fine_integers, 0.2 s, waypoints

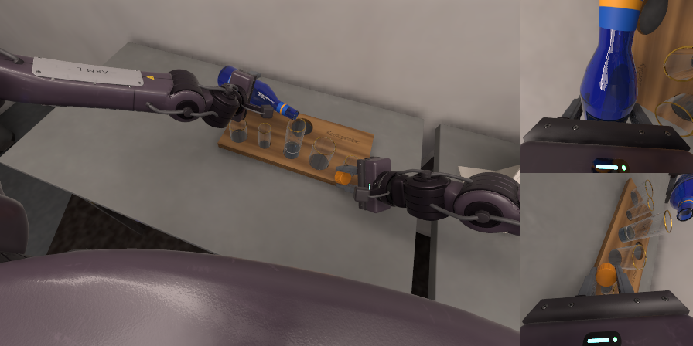R 443 -141 85, 49 50 -71, 71 24 66, 32. L 640 124 151, 86 -16 -49, -46 21 -86, 69. Base. Head 10 60. Camera 122 11 613, 49 9 -87, 17 -98 0
44288,-14093,8470,14759,23383,11006,3181,64001,12411,15112,-13247,18076,-9512,6941,0,0,0,1749,10482

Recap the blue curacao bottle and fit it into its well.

44281,-14051,8697,14752,23382,10995,0,64022,12470,14654,-13852,18182,-9936,5326,0,7,-2,1747,10482
